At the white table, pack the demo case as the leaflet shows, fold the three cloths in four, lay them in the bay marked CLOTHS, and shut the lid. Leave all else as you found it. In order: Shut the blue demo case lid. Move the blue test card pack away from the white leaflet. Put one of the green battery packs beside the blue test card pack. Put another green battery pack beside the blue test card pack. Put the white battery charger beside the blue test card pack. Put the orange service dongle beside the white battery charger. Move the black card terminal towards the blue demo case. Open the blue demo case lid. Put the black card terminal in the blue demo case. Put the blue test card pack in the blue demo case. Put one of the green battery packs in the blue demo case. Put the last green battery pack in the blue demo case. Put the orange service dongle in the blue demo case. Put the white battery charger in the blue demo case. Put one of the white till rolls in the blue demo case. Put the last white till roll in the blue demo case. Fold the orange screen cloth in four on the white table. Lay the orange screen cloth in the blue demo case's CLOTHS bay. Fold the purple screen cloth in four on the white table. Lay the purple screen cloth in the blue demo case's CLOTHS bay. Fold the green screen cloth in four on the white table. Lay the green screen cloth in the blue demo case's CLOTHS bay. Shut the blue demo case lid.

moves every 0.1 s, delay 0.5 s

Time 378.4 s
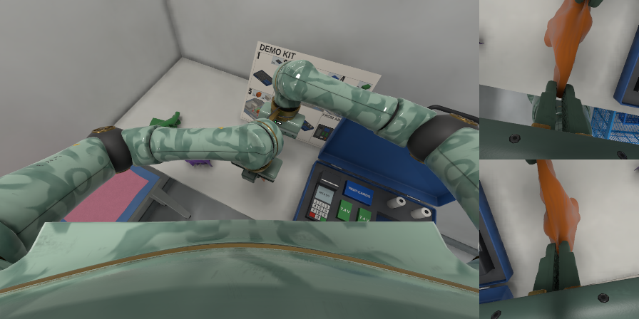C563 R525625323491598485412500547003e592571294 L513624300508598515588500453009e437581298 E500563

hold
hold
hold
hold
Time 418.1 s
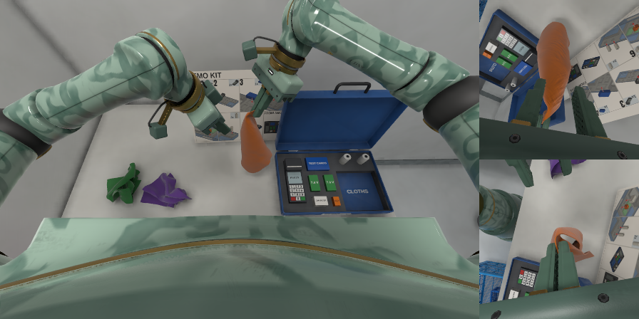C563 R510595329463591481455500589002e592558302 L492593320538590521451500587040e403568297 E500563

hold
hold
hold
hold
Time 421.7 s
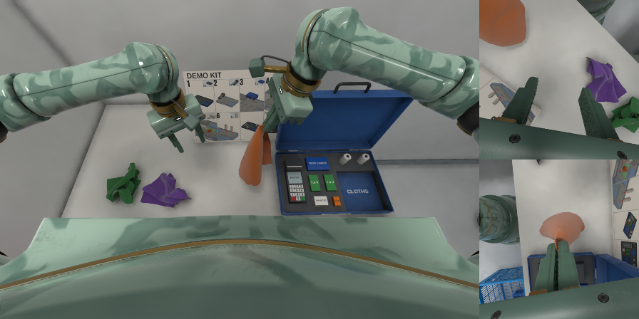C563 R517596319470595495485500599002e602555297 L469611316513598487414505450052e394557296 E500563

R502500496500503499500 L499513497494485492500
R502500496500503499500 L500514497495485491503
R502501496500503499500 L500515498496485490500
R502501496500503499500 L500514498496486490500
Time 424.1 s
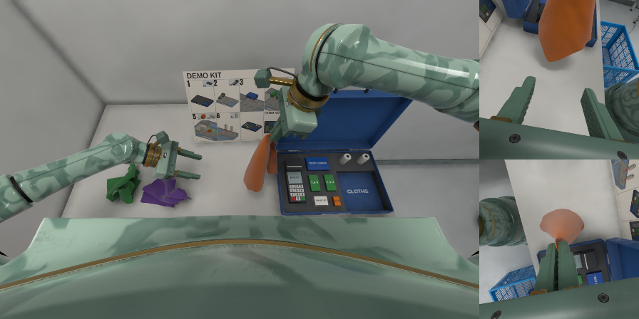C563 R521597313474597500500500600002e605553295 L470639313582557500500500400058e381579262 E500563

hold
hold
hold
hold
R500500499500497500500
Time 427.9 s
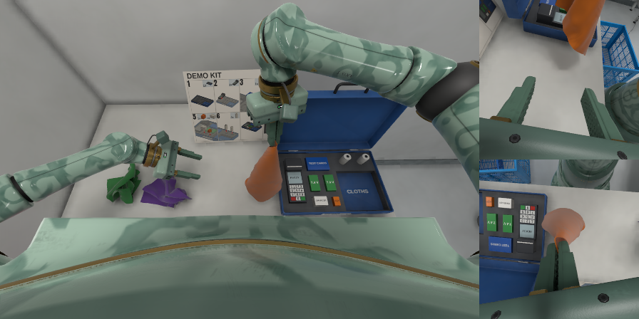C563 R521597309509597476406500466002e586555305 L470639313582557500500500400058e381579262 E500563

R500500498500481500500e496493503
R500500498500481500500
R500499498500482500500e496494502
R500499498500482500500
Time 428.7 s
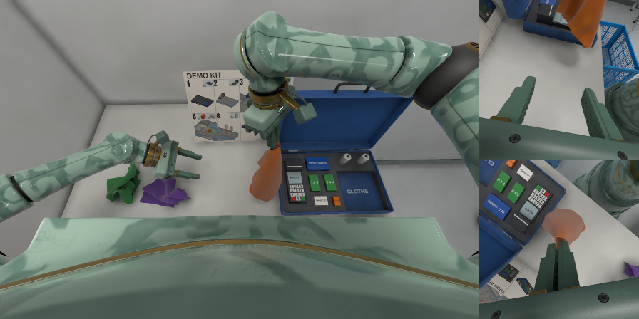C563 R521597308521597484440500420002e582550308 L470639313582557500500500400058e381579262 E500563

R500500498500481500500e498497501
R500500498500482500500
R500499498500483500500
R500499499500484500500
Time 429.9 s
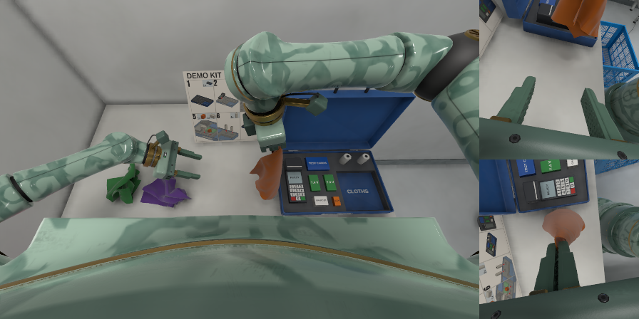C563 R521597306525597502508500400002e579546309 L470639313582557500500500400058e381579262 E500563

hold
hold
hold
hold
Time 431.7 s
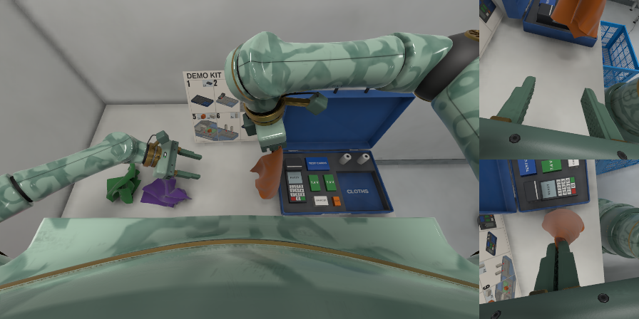C563 R521597306526597502509500400002e579547309 L470638313582557500500500400058e381579262 E500563

L536500499499503491500
L531502499500502494496
L526504499
L522506498500500500497
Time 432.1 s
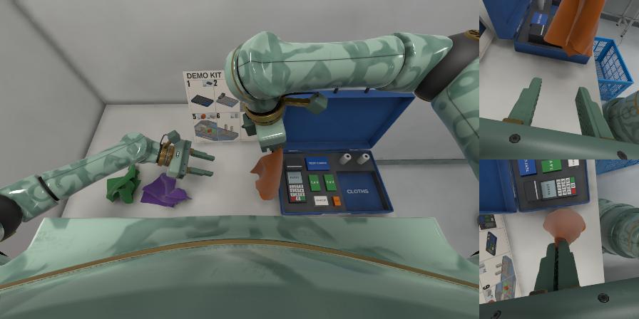C563 R521597306526597502509500400002e579547309 L483637313589545495494500400044e388585264 E500563

L520507498
L518507498
L513505499
L508503499
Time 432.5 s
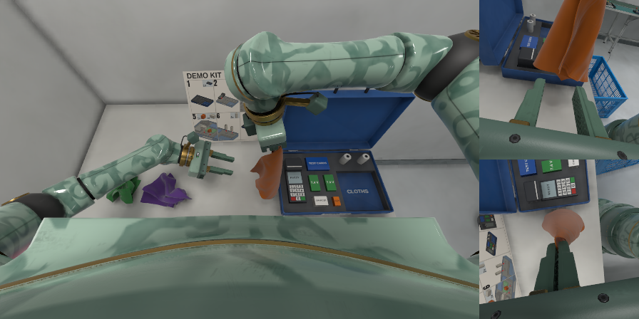C563 R521597306526597502509500400002e579547309 L498638312594534490489500401036e400594267 E500563

hold
hold
hold
hold
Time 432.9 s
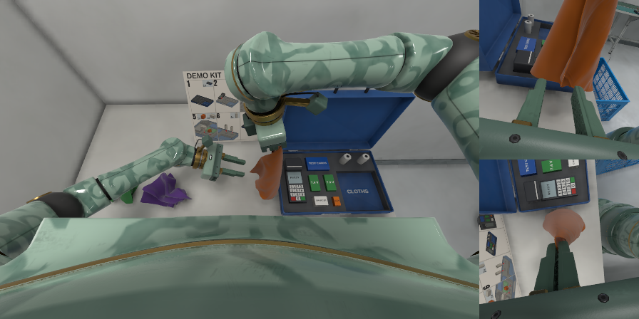C563 R521597306526597502509500400002e579547309 L507641312594534490489500401033e406597268 E500563

L508502498500500500495
L515505497500500500489
L517506497
L515505498
L509503499
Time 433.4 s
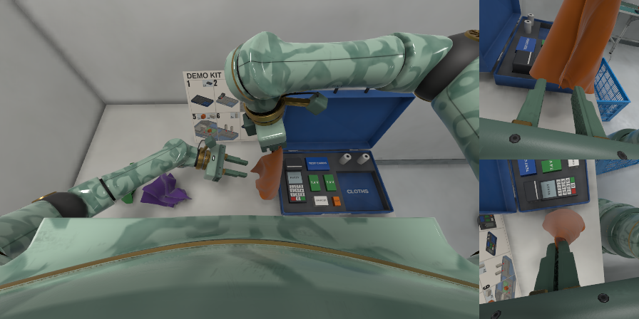C563 R521597306526597502509500400002e579547309 L508641312593534490490500401033e408598269 E500563

hold
hold
L500500500500500500488
L500500500
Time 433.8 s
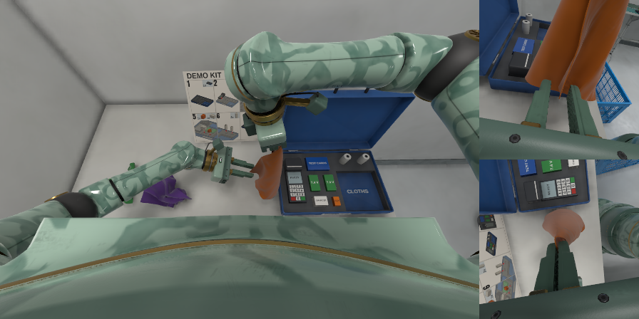C563 R521597306526597502509500400002e579547309 L514644310593534490490500401022e412599269 E500563

hold
hold
L500499499500500500490
hold
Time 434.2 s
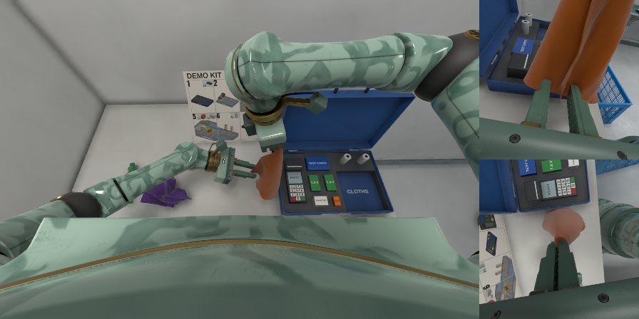C563 R521597306526597502509500400002e579547309 L515644310593534490490500401022e414600269 E500563

hold
L500500500
hold
hold
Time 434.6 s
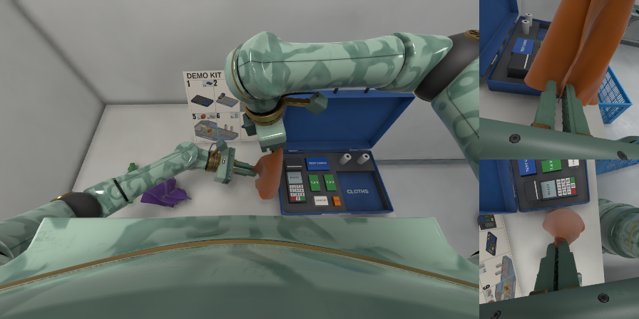C563 R521597306526597502509500400002e579547309 L515644310593534490490500401002e414600269 E500563

hold
hold
R500500499500500501500 L495499499501500501500
R501501498500500503500 L489499498501499504500
R501501498500501507500 L481498497500499507500e478487503
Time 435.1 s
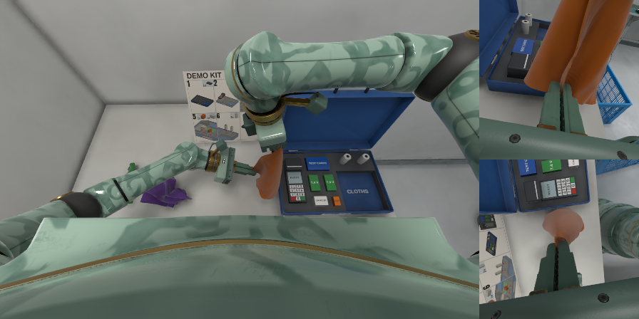C563 R521597306526597502509500400002e579547309 L515644310593534490490500401002e414600269 E500563

R500502497499501510500 L475496497500499509500e472483504
R500504497499501511500 L470495496501498511500e468480503
R500505497499501511500 L470494494501497513500
R500506496499501511500 L470491494500497514500
R500508495500502511500 L471489493500497515500
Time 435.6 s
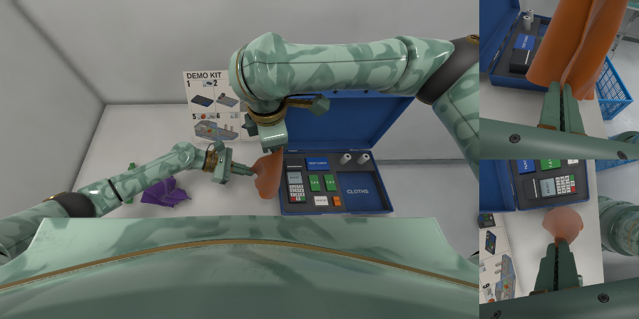C563 R521597306523597502509500400002e581548308 L513644310593537491490500400002e411599269 E500563

R500509495500502512500 L471488493500497516500
R499509494499501512500 L472487493500497517500
R499510494499501511500 L473485492500498517500
R500511494500502511500 L474484491500499517500
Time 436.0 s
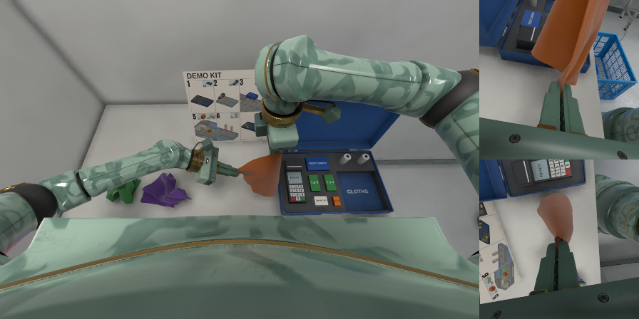C563 R521599305505600500506500400002e589557303 L499642308584554496495500400002e398590271 E500563

R500512494500502511500 L477483491499499517500
R500513494500502511500 L478482490499500517500
R500514493500501511500 L479480490499500517500
R500515493500501512500 L481478490499500517500
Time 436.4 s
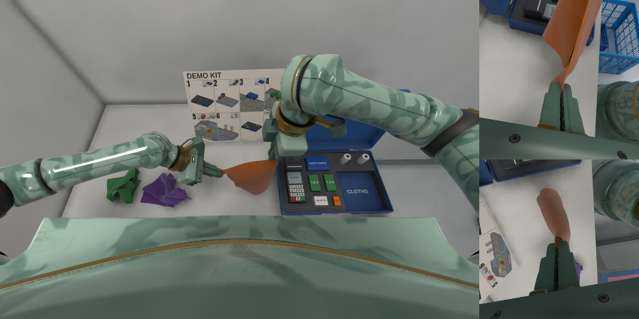C563 R520604303487599499504500400002e596569294 L486636305568573500499500400002e387579272 E500563

R501515493500500512500 L485479490499500517500
R500515492500499511500e505522460 L488479491499500515500
R498510495501499508500e479539454 L492484493499500511500
R502508497500500504500e457548448 L494489495499500508500
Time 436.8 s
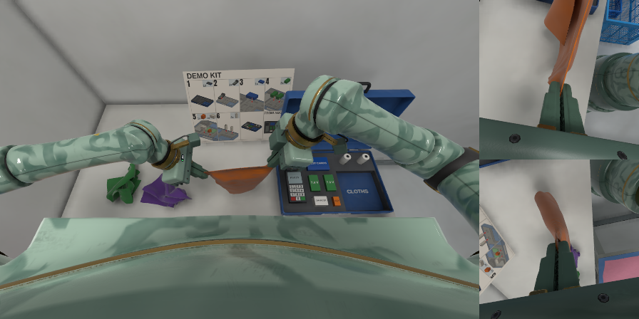C563 R520609300470595500501500400002e601580282 L475628301547588501500501400002e382571275 E500563

R505507498499501501500e466531464
R504504499500501498500e488509488
L498500501
hold
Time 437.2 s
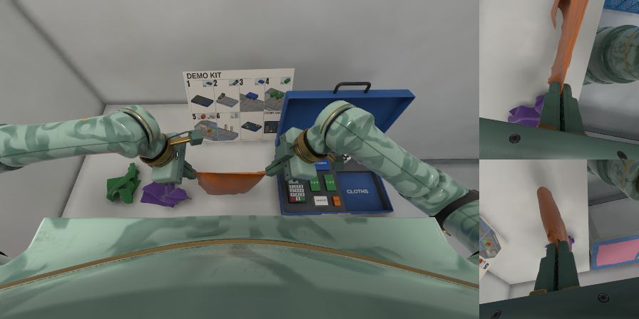C563 R519615297454589500501500400002e605590265 L470620298528596501500501400002e383564282 E500563

hold
R503500500
hold
hold
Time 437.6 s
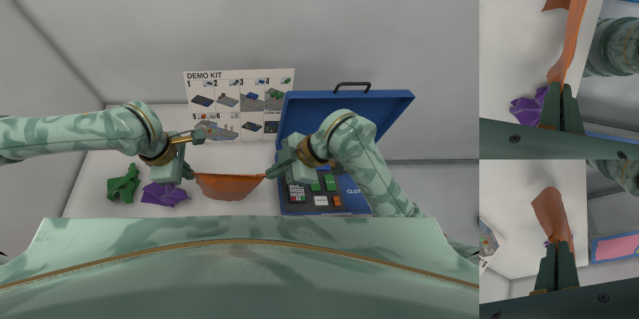C563 R519617296449586500500500400002e592604250 L469617296522598500500500400002e385562285 E500563

hold
hold
hold
hold
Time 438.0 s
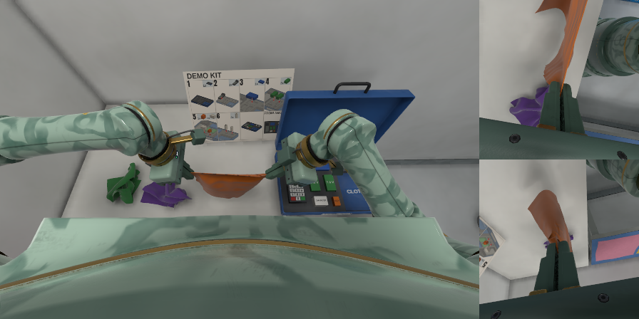C563 R519617296449586500500500400002e592604250 L469617296522598500500500400002e385562285 E500563

hold
hold
hold
hold
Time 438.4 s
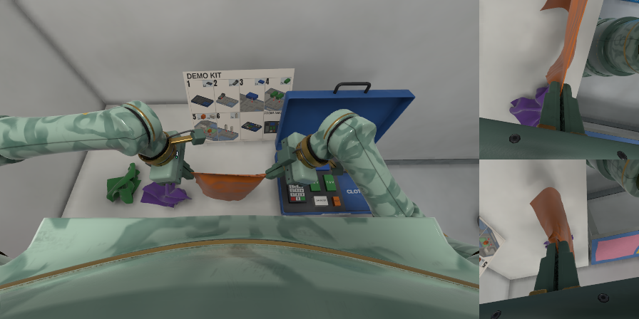C563 R519617296449586500500500400002e592604250 L469617296522598500500500400002e385562285 E500563

hold
hold
hold
hold
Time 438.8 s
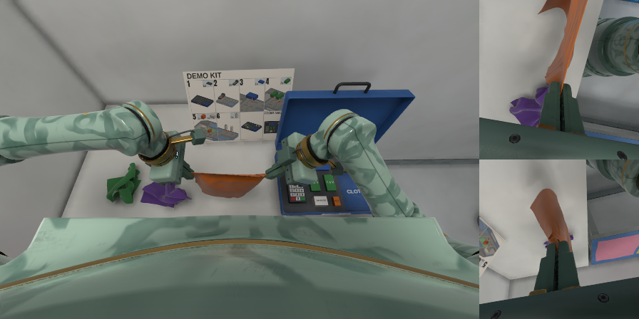C563 R519617296449586500500500400002e592604250 L469617296522598500500500400002e385562285 E500563

hold
hold
hold
hold
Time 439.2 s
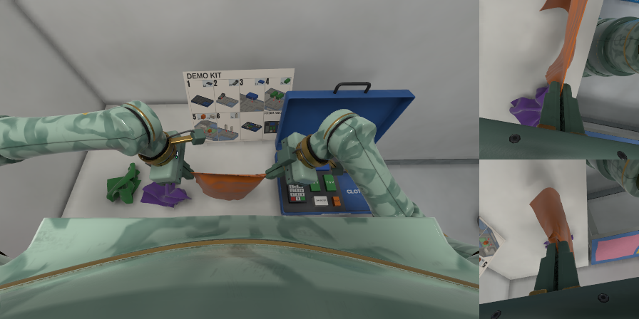C563 R519617296449586500500500400002e592604250 L469617296522598500500500400002e385562285 E500563

hold
R501500501 L500500500
R500500501 L501500500
R500500500 L501499500
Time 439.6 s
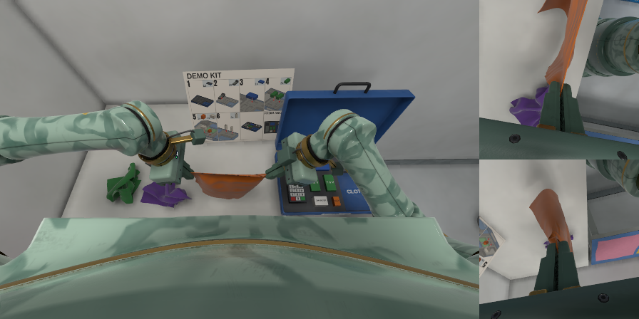C563 R519617296449586500500500400002e592604250 L469617296522598500500500400002e385562285 E500563

hold
hold
hold
hold
hold
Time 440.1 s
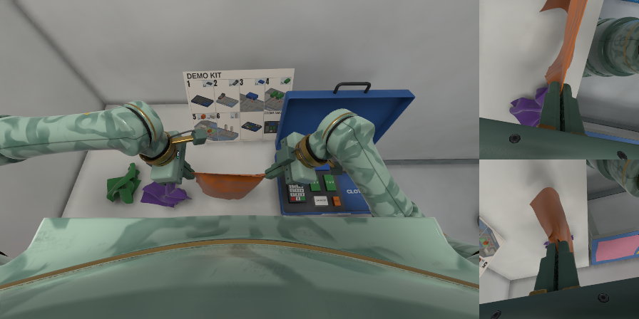C563 R519617296449586500500500400002e592604250 L469617297521598500500500400002e385562285 E500563

hold
hold
hold
hold
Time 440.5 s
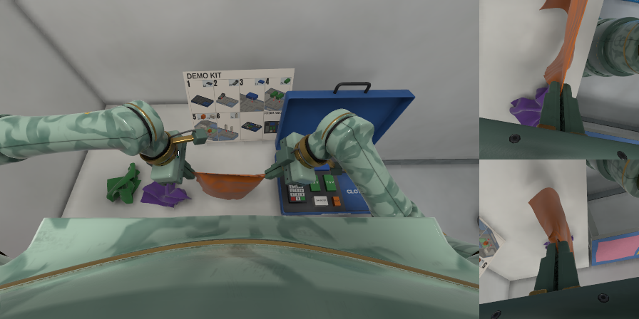C563 R519617296450586500500500400002e591604250 L469617296521598500500500400002e386562286 E500563

R501500501500502498500
R501500501500505497500
R500499500499510496500
R500499500499514494500
R500499500499516492500e495501506
R500499500499517492500
R500500500498518493500
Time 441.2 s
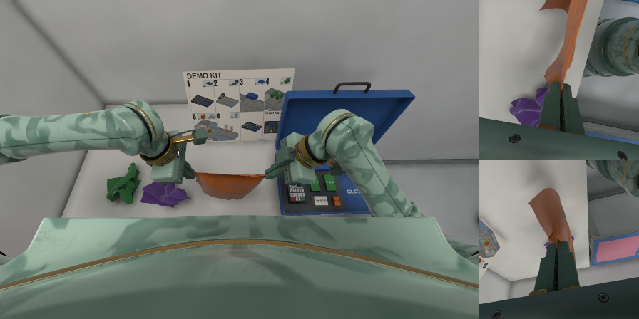C563 R519618296450587501499500400002e591604250 L469617296521598500500500400002e386562286 E500563

R500500501498518493500
R500499501497518493500
R500499501496517494500
R500499501496517494500e502490527
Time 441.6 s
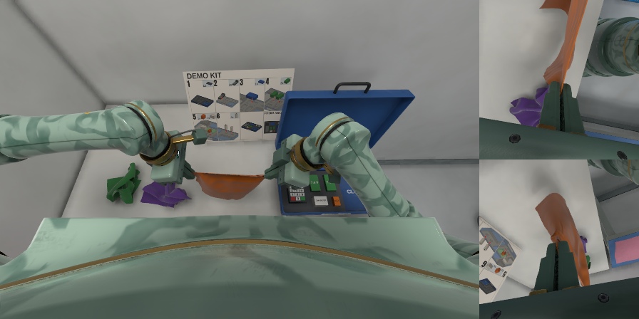C563 R519618296458590508480499402002e590604252 L469617297521598500500500400002e386562286 E500563

R501499500496517494500e504485532
R501499500496518494500e506479536
R500499500496518494500e506474538
R500500500496518495500e504474535
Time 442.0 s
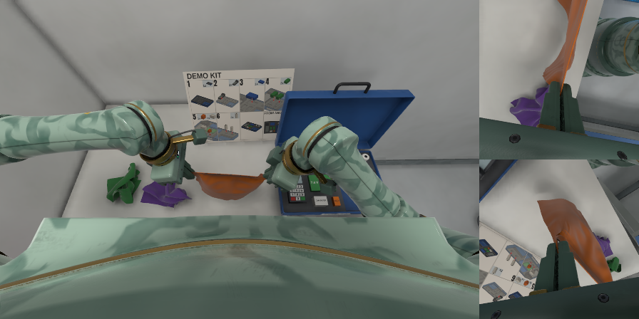C563 R518618296470594514454499411002e588603257 L469617297521598500500500400002e386562286 E500563

R500500500495518496500
R501499500495518498500
R501499500496518499500
R500499499496518498500
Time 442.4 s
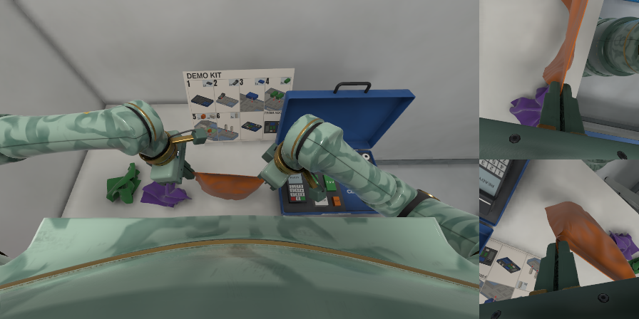C563 R518617296482597515432499426002e590597269 L469617296521598500500500400002e386562286 E500563

R500499500495518498500 L500500499
R500499500495518499500
R500500500496518499500e497494508
R500500500496518499500
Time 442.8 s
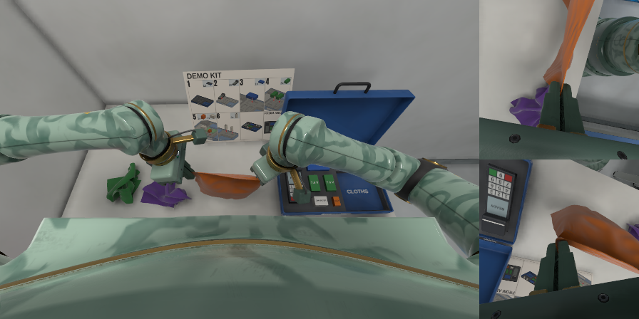C563 R519618296492599511415499448002e591589281 L469617296521598500500500400002e386562285 E500563

R500499499496518499500
R500499500496518499500
R501500500497518500500
R501500499497518501500
